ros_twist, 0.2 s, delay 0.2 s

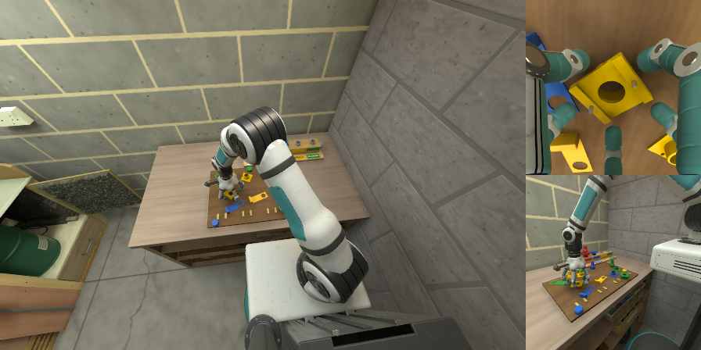R 511 292 51, -1 -1 -100, 73 -69 0, 76, tips 0 -46 147, 44 -15 146, 27 37 146, -27 37 146, -44 -15 146. Base. Head -7 54. Camera 15 180 876, 58 -7 -81, -12 -99 0

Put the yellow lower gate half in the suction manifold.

twist: {linear: {x: 0.000, y: 0.000, z: 0.000}, angular: {x: 0.00, y: 0.00, z: 0.00}}
gripper: {position: 0.075}
thumb: {thumb_x: 0.000, thumb_y: 0.013, thumb_z: 0.004}
index: {index_x: -0.010, index_y: 0.002, index_z: -0.001}
middle: {middle_x: -0.005, middle_y: -0.005, middle_z: 0.000}
ring: {ring_x: 0.007, ring_y: -0.005, ring_z: -0.001}
little: {little_x: 0.006, little_y: 0.002, little_z: 0.000}
cmd_vel: {linear: {x: 0.000, y: 0.000}, angular: {z: 0.00}}
head: {pan: 0.00, tilt: 0.00}
